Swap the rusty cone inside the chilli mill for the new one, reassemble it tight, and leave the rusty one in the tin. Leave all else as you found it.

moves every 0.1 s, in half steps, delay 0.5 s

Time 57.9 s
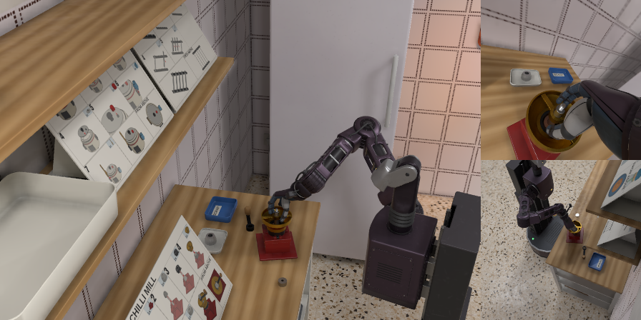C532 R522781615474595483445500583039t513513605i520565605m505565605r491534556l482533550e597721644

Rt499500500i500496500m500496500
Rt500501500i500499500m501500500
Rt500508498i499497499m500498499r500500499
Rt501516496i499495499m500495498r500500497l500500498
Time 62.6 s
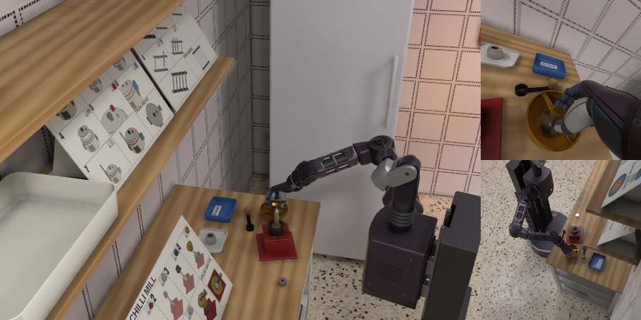C532 R523803654480596479425499566021t513522604i520556605m505556605r492535547l482535543e615745652

Rt499500500i500499500m500499500
Rt500498500i500502500m500502500
Rt500496500i500504500m500504500
R501500498t500490500i500511500m500511500r500500501l500500501
Rt500478500i500522500m500523500r500500503l500500503
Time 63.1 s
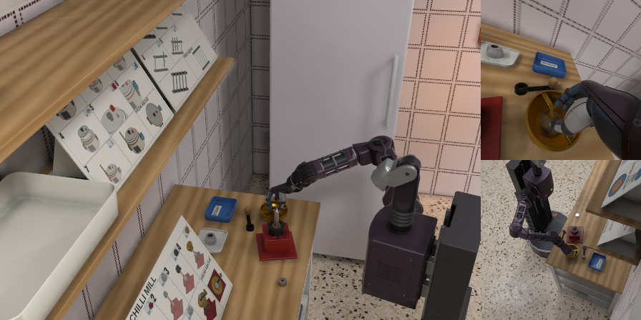C532 R523804654480596479425499566021t514522604i520556605m505556605r492535547l482535543e615745653

Ri500520500r500499503l500499503
Rr500499506l501498505
Ri500504499m500507499r500499504l501498503
Rr500499504
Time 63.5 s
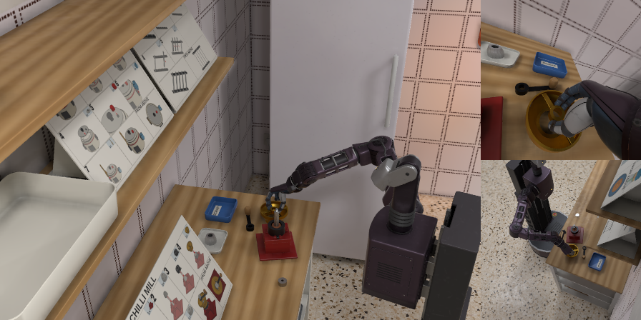C532 R523804654480596479425499566027t513519605i520559605m505559605r492535547l482535543e615745653

Rt499496500m499505500r500500502l500500501
Rt499495499m499505500l500500502
Rm499505500
Rt499494498
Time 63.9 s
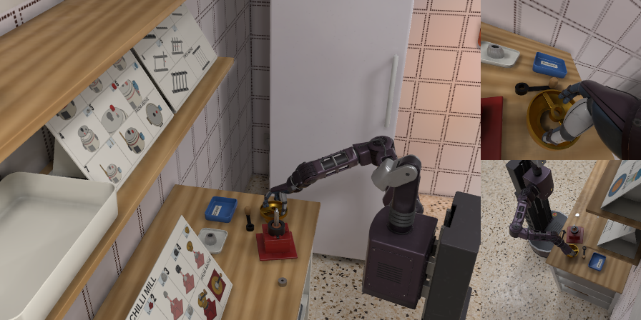C532 R523804654480596479425499566066t513501605i520581606m506578605r492534552l482534547e615745653

R501488498t499493498m499506499
R501468498
R500444491t500492499
R500430479497496501500t500497500m500500501
R497424460496490503500t501502501m500497501
R497428439493486505500t500504501
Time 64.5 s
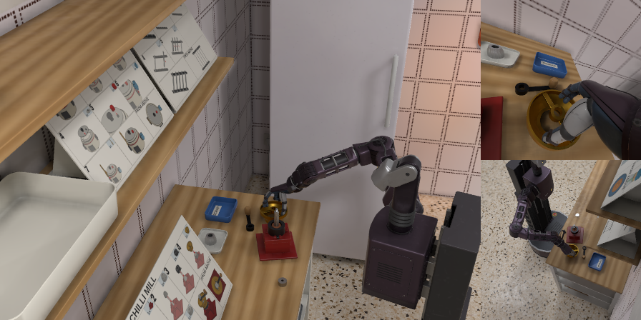C532 R523804654480596479425499566066t513501605i520581605m506579605r492534555l482533550e615745653

R497432423490482506500e505476496
R496434416488480505500t500502500m501499500
R496436413488480505500
R497436411487480507500
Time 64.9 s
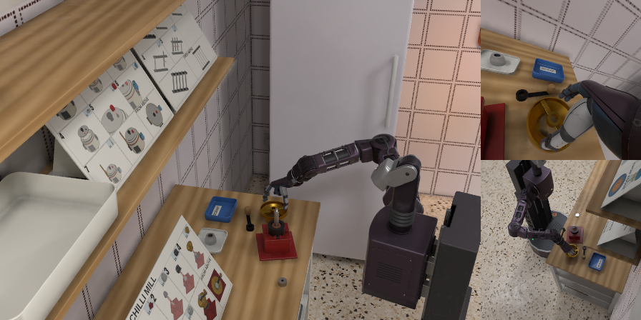C532 R523795652480596478425499566076t512494604i520581605m505585605r492534555l482533550e617743652

R498438417489480508500m500499500
R496440420490482506500
R497460435491484504500
R498488453494490503500
